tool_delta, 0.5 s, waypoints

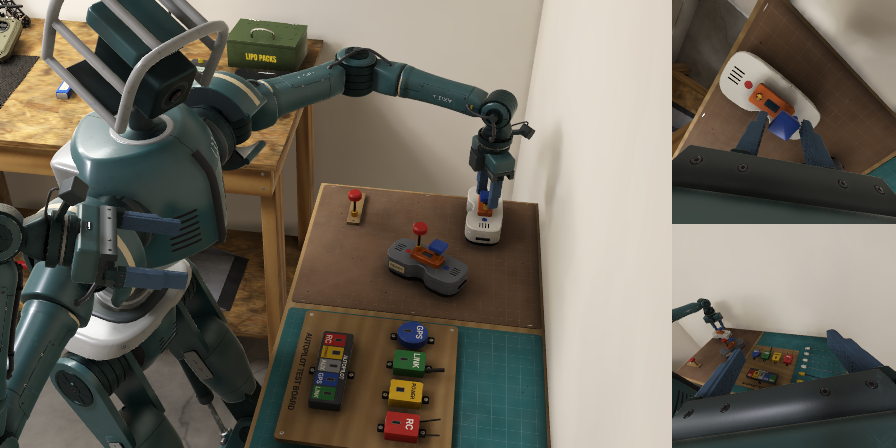R -199 701 850, 94 29 19, 22 -8 -97, 110. L 327 1069 1489, 0 100 0, 29 0 -96, 45. Base. Camera 1162, 1 61 79, 100 -1 0

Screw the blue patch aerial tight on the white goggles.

L500501500500500383500 B500500500
